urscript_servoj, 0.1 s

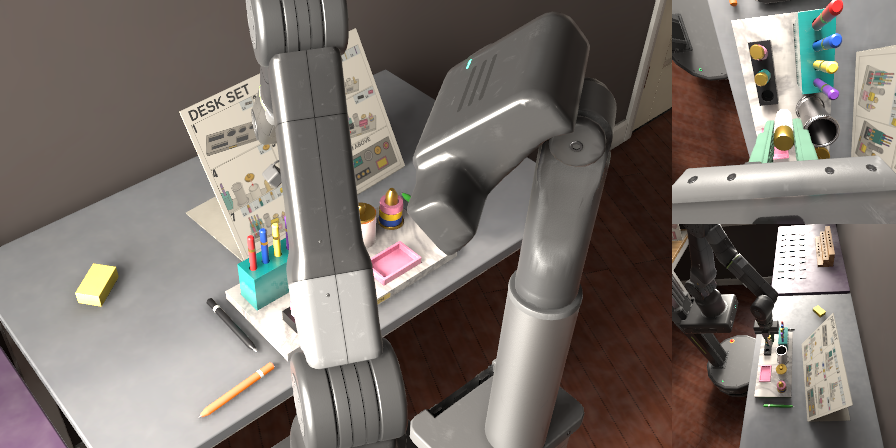R joints 26 38 97 -2 45 -113, 434 -258 968, 0 -3 -100, 100 -2 0, 21. Torso joints 528. Base. Camera -416 381 1926, 59 -45 -67, -62 -78 -2
servoj([0.4469, 0.6568, 1.6932, -0.0347, 0.7834, -1.9773])
rq_move(206)
set_torso([0.528])
set_base([0.000, 0.000, 0.0000])

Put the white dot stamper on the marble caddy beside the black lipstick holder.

servoj([0.4676, 0.7270, 1.7629, -0.0215, 0.6484, -2.0157])
rq_move(254)
set_base([0.000, 0.000, -0.0001])
